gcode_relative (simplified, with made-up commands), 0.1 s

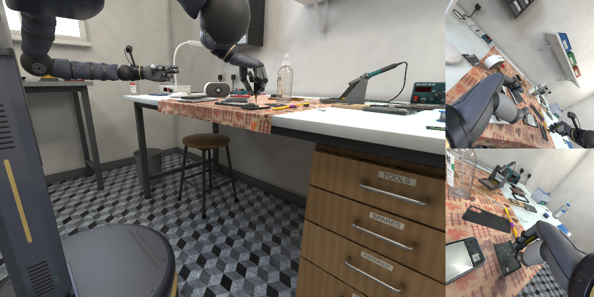R 539 -205 821, 21 -10 -97, 65 -73 22, 5, tips 15 35 125, 24 54 126, 6 56 126, -10 41 61, -21 40 55. L 471 230 904, 29 -96 0, -96 -29 0, 35, tips 15 -22 124, 24 -72 125, 6 -72 125, -10 -40 66, -22 -39 59. Base. Camera -69 -724 856, 63 72 -29, 75 -66 0

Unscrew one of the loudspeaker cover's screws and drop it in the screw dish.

T1 G91 G1 X2.6 Y-2.5 Z-1.7 A-0.1 B-3.4 C-0.2 S0.0
T1 M100 (middle) 0.1 1.8 0.2
T2 G91 G1 X0.0 Y0.0 Z0.0 A0.0 B0.0 C0.0 S34.6
